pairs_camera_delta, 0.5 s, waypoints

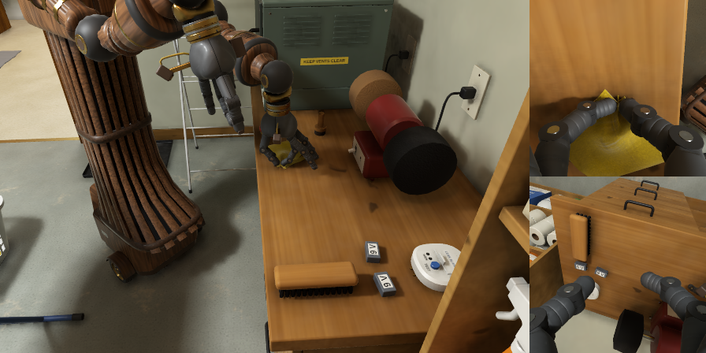R -55 -100 699, 29 87 39, -28 -31 91, 44, tips 0 -31 145, 23 102 129, 0 30 147, -23 103 129. L 42 -42 1042, 6 81 58, -99 -4 15, 2, tips 0 10 144, 23 -92 138, 0 -9 145, -23 -93 137. Camera 600, -1 -81 -59

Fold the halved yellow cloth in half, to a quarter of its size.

R: position x=+1 y=+1 z=+0 grip=+1 thumb thumb_x=+0 thumb_y=+0 thumb_z=+1 index index_x=+0 index_y=+0 index_z=+0 middle middle_x=+0 middle_y=+0 middle_z=+0 ring ring_x=+0 ring_y=-1 ring_z=+0 | L: position x=+5 y=+5 z=-4 rotation rx=-0.1 ry=+0.1 rz=+0.0 grip=+2 thumb thumb_x=+0 thumb_y=+0 thumb_z=+0 index index_x=+0 index_y=-7 index_z=-5 middle middle_x=+0 middle_y=-1 middle_z=+1 ring ring_x=+0 ring_y=-5 ring_z=-3
